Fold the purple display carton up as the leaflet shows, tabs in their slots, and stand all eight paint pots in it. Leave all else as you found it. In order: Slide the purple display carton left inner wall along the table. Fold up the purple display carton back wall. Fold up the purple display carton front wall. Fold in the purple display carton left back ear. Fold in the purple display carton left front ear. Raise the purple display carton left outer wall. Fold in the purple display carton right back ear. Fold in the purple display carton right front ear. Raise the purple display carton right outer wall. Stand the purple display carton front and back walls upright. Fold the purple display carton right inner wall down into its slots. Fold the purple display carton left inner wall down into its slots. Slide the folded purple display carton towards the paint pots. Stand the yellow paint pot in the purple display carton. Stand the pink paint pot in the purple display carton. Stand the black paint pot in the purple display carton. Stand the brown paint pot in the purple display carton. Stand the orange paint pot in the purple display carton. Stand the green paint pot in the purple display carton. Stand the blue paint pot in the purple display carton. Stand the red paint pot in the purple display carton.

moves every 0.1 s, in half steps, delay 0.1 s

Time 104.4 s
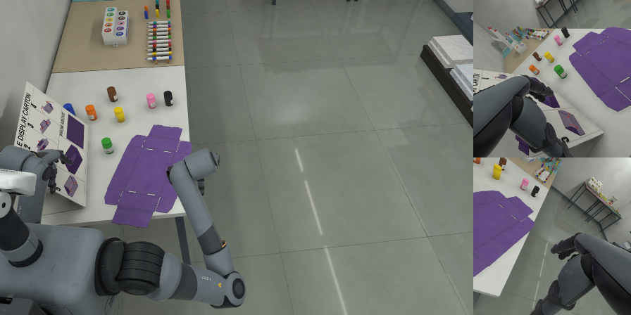C549 R478751447500600501508499600096t517487622i529606624m506607625r482607621e498761357 L360755448500600500493500400096t517513622i529394623m506393625r482393621e340777374

hold
B500500498
B500500492
B500500484
B501500475
R502500498 B501500468
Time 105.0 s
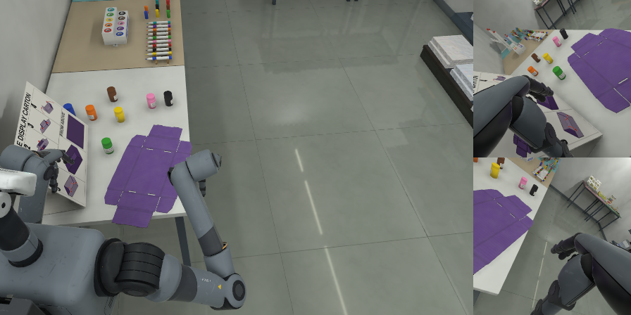C549 R480751446500600501510499599096t517487622i529606624m506607625r482607621e499761355 L362755449500600500491500400096t517513622i529394623m506393625r482393621e341777375

L502500500 B501500461
B501500455
R500500498 B501500448
B501500442
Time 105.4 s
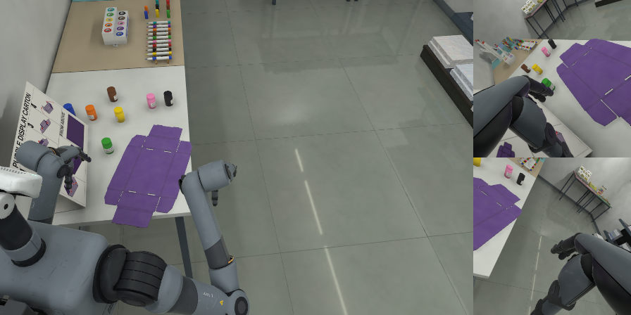C549 R495752434500600501523499597096t517487622i529606623m506607625r482607621e501761339 L378755453500600500478499403096t517513622i529394623m506393625r482393621e348777383

L502500498 B502500437
B502500433
B502500427
R500500498 B502500423
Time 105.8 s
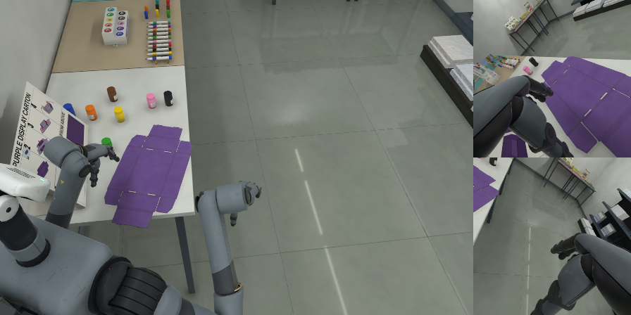C549 R510752416500600501539499592096t517487622i529606623m506607625r482607621e501761324 L398755454499600500462499408096t517513622i529394623m506393625r482393621e356777390

B502500420
R500498498 B502500417
B502500416
B502500415
